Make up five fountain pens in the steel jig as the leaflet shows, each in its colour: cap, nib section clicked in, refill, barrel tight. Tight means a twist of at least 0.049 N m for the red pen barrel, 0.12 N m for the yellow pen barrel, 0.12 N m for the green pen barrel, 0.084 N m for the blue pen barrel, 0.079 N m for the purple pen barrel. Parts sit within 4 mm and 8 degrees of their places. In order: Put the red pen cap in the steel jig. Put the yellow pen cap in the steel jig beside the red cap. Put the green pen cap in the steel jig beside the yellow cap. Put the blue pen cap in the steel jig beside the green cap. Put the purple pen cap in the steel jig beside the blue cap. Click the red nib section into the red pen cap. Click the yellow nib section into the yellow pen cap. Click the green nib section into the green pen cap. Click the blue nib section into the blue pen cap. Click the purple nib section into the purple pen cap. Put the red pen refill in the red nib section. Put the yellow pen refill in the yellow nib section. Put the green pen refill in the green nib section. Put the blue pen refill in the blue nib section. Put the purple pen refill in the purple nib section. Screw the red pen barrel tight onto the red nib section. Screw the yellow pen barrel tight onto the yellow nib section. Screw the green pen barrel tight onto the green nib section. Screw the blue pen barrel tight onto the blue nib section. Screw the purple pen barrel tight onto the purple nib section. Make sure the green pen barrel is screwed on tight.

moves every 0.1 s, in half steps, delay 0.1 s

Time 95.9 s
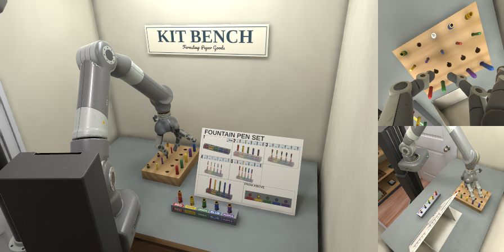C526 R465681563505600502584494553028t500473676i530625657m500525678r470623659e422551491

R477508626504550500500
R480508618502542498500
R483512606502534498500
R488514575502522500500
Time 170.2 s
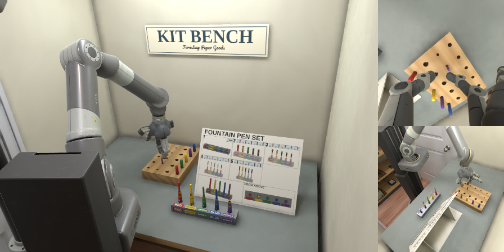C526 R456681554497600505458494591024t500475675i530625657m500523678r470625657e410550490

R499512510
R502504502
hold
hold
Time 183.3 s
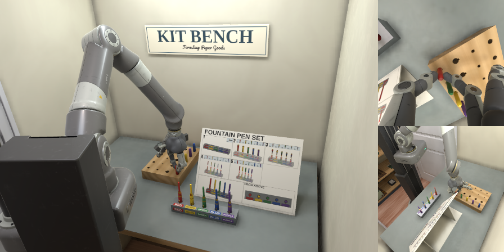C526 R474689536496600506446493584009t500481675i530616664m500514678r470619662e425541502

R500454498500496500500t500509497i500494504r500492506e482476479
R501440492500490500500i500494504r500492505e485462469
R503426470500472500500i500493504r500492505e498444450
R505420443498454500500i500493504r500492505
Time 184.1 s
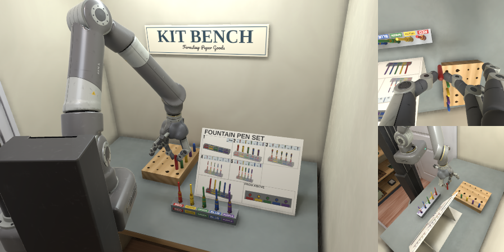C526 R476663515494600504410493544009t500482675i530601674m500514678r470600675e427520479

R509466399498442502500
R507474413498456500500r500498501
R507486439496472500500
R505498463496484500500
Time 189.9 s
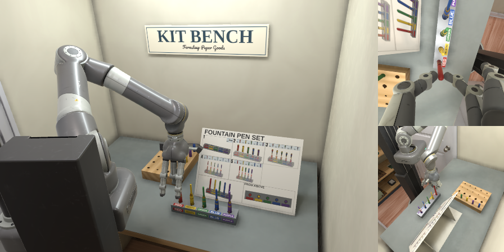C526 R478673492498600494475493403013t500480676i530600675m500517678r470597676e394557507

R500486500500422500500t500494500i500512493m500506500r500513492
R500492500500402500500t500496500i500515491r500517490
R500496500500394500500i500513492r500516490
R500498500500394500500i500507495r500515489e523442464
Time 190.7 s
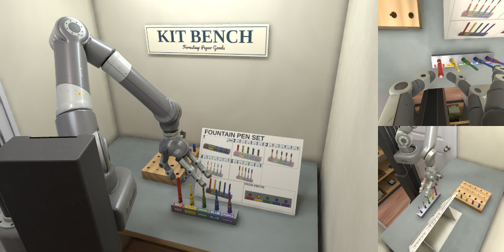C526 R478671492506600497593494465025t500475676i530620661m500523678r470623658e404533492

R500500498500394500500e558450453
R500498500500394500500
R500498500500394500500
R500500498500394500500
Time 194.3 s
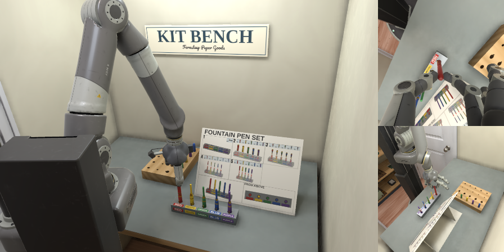C526 R478674492500600506494494600009t500481675i530609669m500514678r470609668e441516469

R498500500500606500500i500492505r500492505
R498500500500606498500i500493504r500492504
R500500500500606498500r500492504e439520543
R500500502500606500500
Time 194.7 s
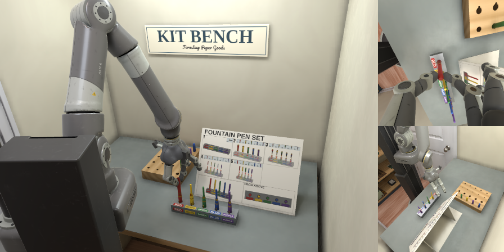C526 R478674492505600504569493572009t500481675i530600674m500514678r470599674e431518475

R500502502500606500500
R500500500500606500500
R500500500500606500500
R500502500500606500500e432554552
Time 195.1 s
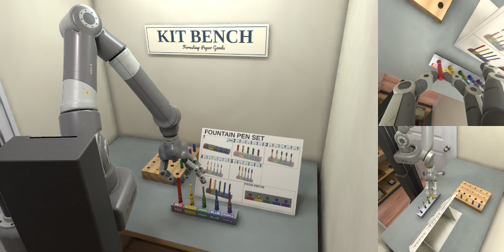C526 R478674492506600500600494498009t500481675i530599675m500514678r470595676e417524485

R500502502500608500500
R500500502500608500500
R500500500498606500500
R500500500498606500500
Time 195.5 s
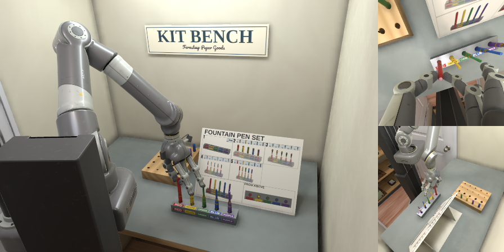C526 R478674492504600495566494425009t500481675i530599675m500514678r470595676e404537496

R500502500500606500500
R502502500500602500500
R502500498500586500500
R500500500500562500500
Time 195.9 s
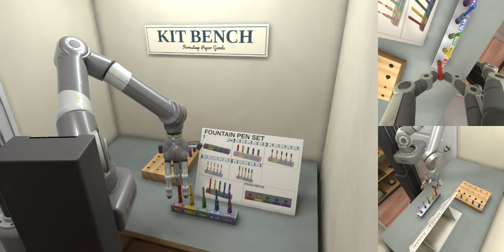C526 R478674492499600493501493400009t500481675i530599675m500514678r470595676e398549504

R500500500500534500500
hold
hold
hold
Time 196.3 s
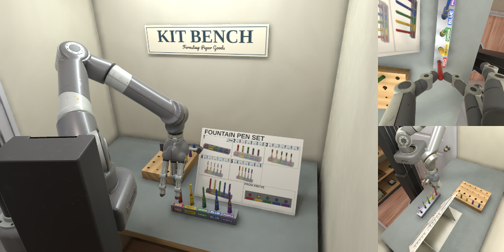C526 R478674492498600494470493405009t500481675i530599675m500514678r470595676e396554506

Rt500507498i500499500m500490496r500499500
R500498498t500502499m500496499r500499500
Rt500499500i500501500m500501500r500501500
R500496500500496500500t500498500i500501500m500502500r500501500
R500490500500476500500t500497500m500503500
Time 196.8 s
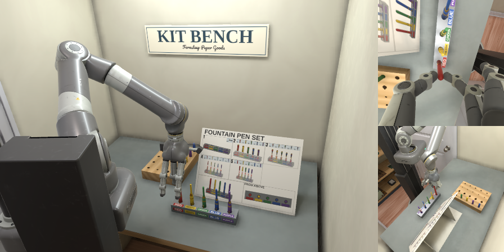C526 R478674492498600494472493404012t500480676i530599675m500515678r470596676e396553506

R500486500500450500500t500496500m500504500
R498488500500422500500t500495500i500512492m500507500r500514492
R498492500500402500500t500497500i500519488r500519489
R500496500500394500500t500498500i500519487r500520488
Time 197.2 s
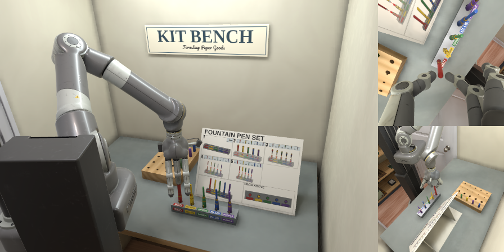C526 R478672492501600493517493402022t500476676i530605671m500521678r470603672e397546502

R500498500500392500500i500513490r500516489
R500500500500394500500r500510492e537444461
R500500498500394500500i500505496
R500500500500394500500r500503497
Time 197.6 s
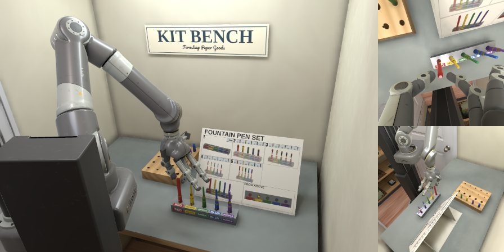C526 R478671492505600496584494447025t500475676i530619662m500523678r470622660e405533493

R500498500500394500500i500505496r500504496
R500498498500394500500i500504496
R500500498500394500500e560464453
R500500500500394500500r500505496
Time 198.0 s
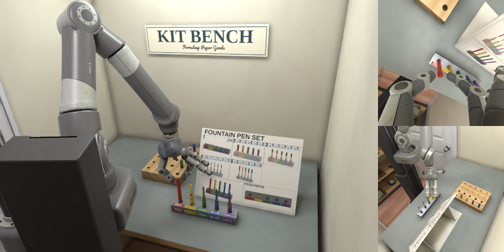C526 R478671492507600501596493526025t500475676i530623658m500523678r470622660e418521482

R500500500500394500500
R500498500500394502500r500502498
R502498500500394502500
R502500500500394500500
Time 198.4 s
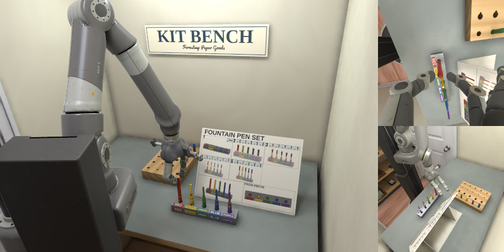C526 R478671492503600505546494589025t500475676i530625657m500523678r470625657e431516472

R500500498500394500500e538494477
R500500500500396500500
R500500500500396502500
R500500500500394502500
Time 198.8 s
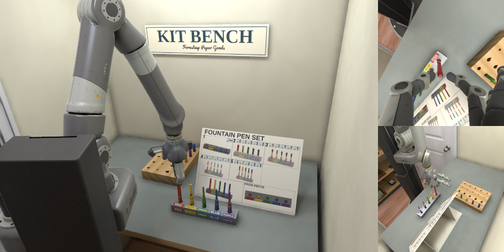C526 R478671492499600506467494594025t500475676i530625657m500523678r470625657e440514466

R502500500500394500500
R500504500500394500500e524504494
R500508500500398500500
R500510500500414500500
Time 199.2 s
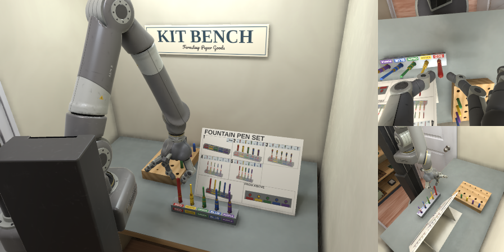C526 R478672492494600503408494539025t500475676i530625657m500523678r470625657e447514463

R500510500500438500500
R500506500500468500500
hold
R500500500500500500500
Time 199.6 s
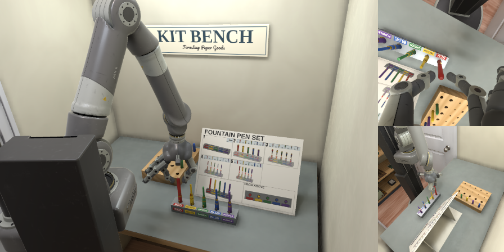C526 R478674492494600500400494501025t500475676i530625657m500523678r470625657e451515463

hold
Rt500504500m500495500
R500502500t500505500m500494500
R498502498t500505500m500494500
Rt500505500m500494500
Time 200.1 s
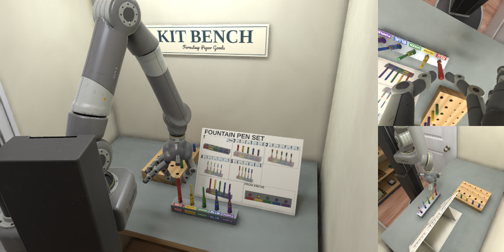C526 R478674492494600500400494501017t500478676i530625657m500519678r470625657e451516463

R500500500t500505500m500494500
Rt500505500m500494500
R500502500500504500500t500502499i500499501m500495498r500499501
R500502500500524500500t500505497i500495505m500490495r500495505
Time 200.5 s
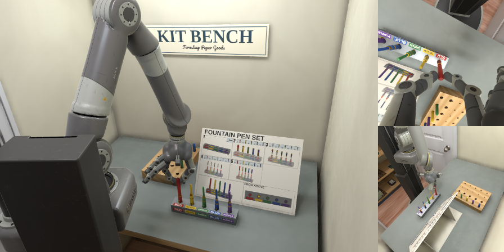C526 R478674492494600501400494501011t500481676i530625657m500516679r470625657e451516463

R500504500500550500500t500509496i500493506m500485493r500493506
R500502500500578500500i500493506r500493506
R498500500500598500500i500492506m500486494r500492506e477500514
R498502500500606500500t500510497i500492506r500492506
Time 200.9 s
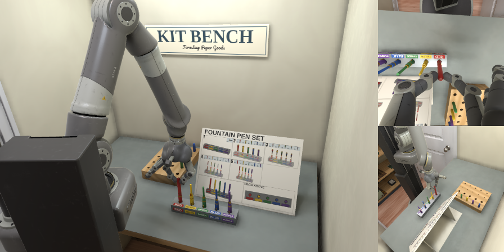C526 R478674492495600503411494546009t500482675i530618663m500514678r470618663e449516464

R500502500500606500500i500492506r500492506
R500500498500606500500i500492505r500492505
R500500500500606500500t500509497i500493505r500494504e466502521
R500502500500606500500
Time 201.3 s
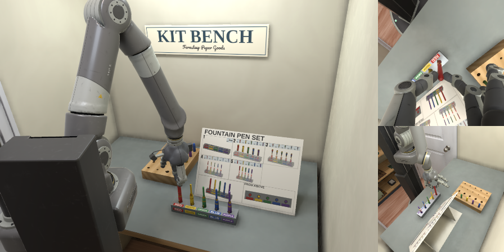C526 R478674492499600506474494596009t500482676i530608670m500514678r470607671e443515467

R498502500500606500500i500496502m500485494r500496502
R500500500500606500500i500502499r500497501e451510532
R500500500500606500500i500502498r500497501
R498502502500606500500i500499500r500496502
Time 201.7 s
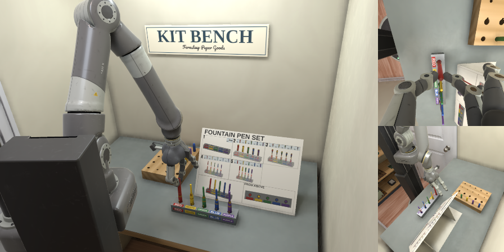C526 R478674491503600505553494584009t500482676i530606672m500514678r470603673e434517474

R500502502500606498500i500498501r500494503
R500502500500606498500i500495503
R498502500500606500500e430540550
R498502500500606500500r500497501
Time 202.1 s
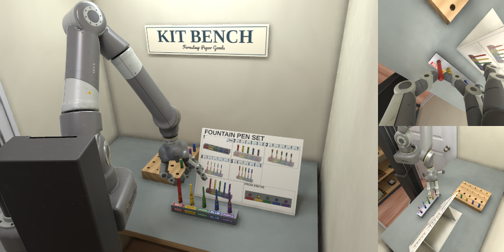C526 R478675492507600502596493528009t500482676i530603673m500514678r470598675e422522482

R500502502500606500500
R500502502500606500500
R500502500498606500500
R500502498498606500500
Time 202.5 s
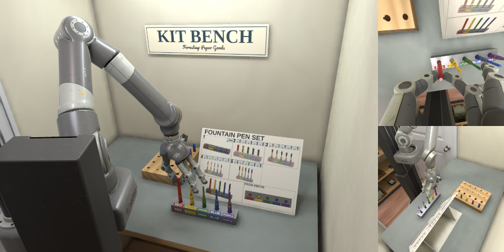C526 R478675492506600497585494448009t500482676i530600674m500514678r470595676e407533493

R500502500500606500500
R502502500500606500500
R502502500500602500500
R500502500500586500500
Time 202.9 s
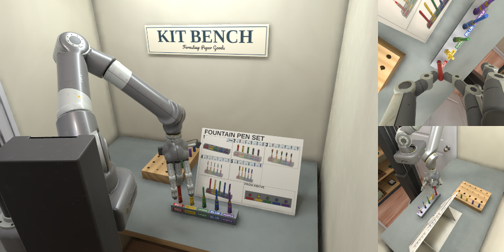C526 R478675492500600493511493401009t500482676i530600674m500514678r470595676e399546502

R500502498500564500500
R500500498500534500500
hold
hold
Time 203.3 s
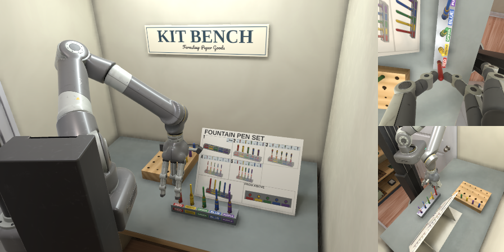C526 R478675492498600494471493405009t500482676i530600674m500514678r470595676e397553505

Rt500507497m500489496
Rt500502499m500496499
R500498500t500499500m500501500
R500496500500496500500t500498500m500502500
R500492500500476500500t500497500m500503500e499486492
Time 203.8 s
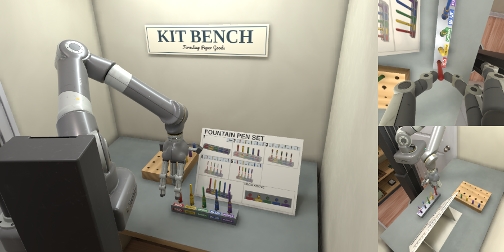C526 R478674492498600494472493404012t500481676i530600674m500516679r470595676e397552505

R500486500500450500500t500496500m500504500e503472484
R500488500500422500500t500494500i500512493m500506500r500515492e510454473
R500492500500402500500t500496500i500518488r500517491e519444466
R500496498500394500500i500516489r500516490e525442462
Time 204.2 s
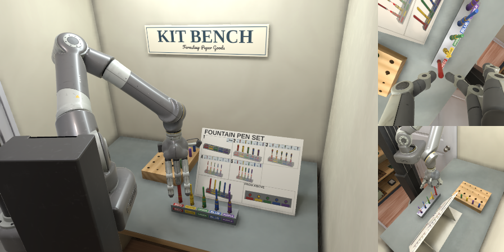C526 R478672492501600493518493402022t500476676i530607671m500521679r470603672e398546502

R500498498500394500500i500510492r500516489
R500498500500394500500i500509493r500513490
R500498500500394500500i500505496r500509493
R500500500500394500500i500505496r500503497
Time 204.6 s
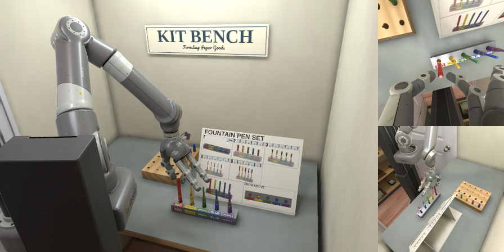C526 R478672492505600496584494446025t500475676i530621661m500523679r470622660e405533493

R500500500500394500500i500503497r500504496
R500500500500394500500r500503497
R500498498500394500500i500503498r500504496
R500498498500394500500i500504496
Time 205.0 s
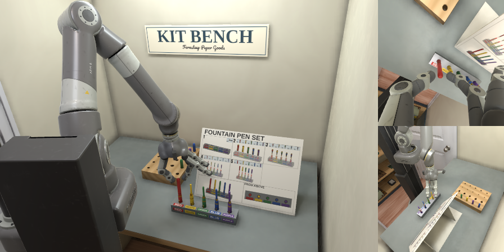C526 R478672492507600501596493526025t500475676i530622660m500523679r470622660e418521482

R500500500500394500500i500502498e555478461
R500500500500396500500i500501499r500503497
R500500500500394500500
R502500498500394502500
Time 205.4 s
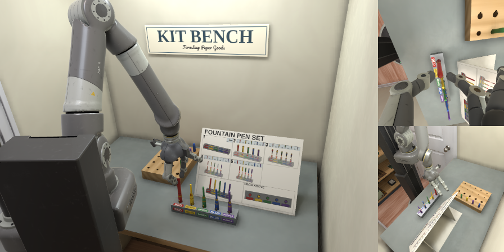C526 R478672492504600505555493583025t500475676i530625657m500523679r470622660e431516472

R502500500500394502500
R500498500500394500500r500503497
R498498500500394500500e527498484
R500500500500394500500
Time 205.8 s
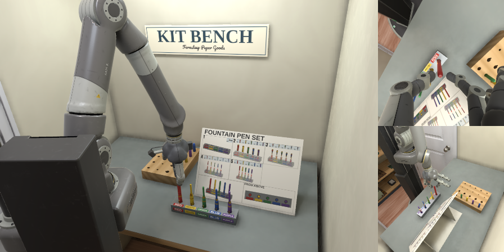C526 R478672492498600506466493594025t500475676i530625657m500523679r470620661e441514465

R502502500500394500500r500503497
R502504500500394500500
R500508500500398500500r500503497
R500510500500416500500r500503497
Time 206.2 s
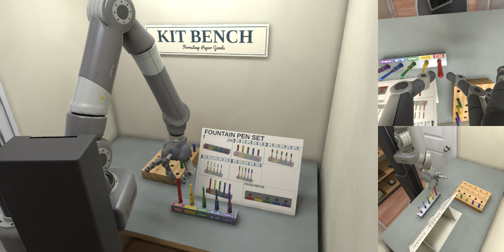C526 R478672492494600503408494539025t500475676i530625657m500523679r470619662e447514463

R500510500500438500500r500503497
R500506500500466500500r500503497
Rr500503497
Rr500504496
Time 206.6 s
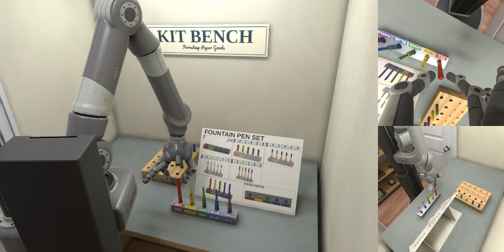C526 R478674492494600501400494500025t500475676i530625657m500523679r470616664e452516462

hold
Rt500504500m500494499r500509492
R500502500t500505500
R500504500t500505500m500494500
